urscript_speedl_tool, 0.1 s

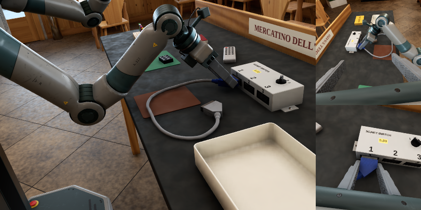R 159 354 776, 60 78 18, 28 0 -96, 46. L -49 103 1042, 38 56 -73, -88 -3 -48, 128. Camera 388, -6 47 88, 99 14 0

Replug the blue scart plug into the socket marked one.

speedl(in_tool([0.014, 0.006, 0.009, 0.10, 0.00, -0.16]), a=5) # right
rq_move(183) # right
speedl(in_tool([0.000, -0.001, 0.000, 0.00, 0.00, 0.00]), a=5) # left
rq_move(0) # left
